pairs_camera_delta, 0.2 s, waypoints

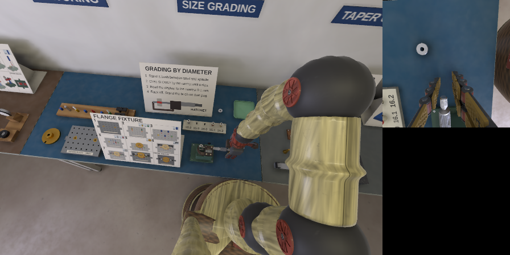R 210 140 925, -1 42 91, -12 90 -42, 26. Camera 941, 0 -42 -91

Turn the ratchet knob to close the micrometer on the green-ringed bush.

position x=+4 y=-16 z=+1 rotation rx=-0.1 ry=-0.2 rz=+0.0
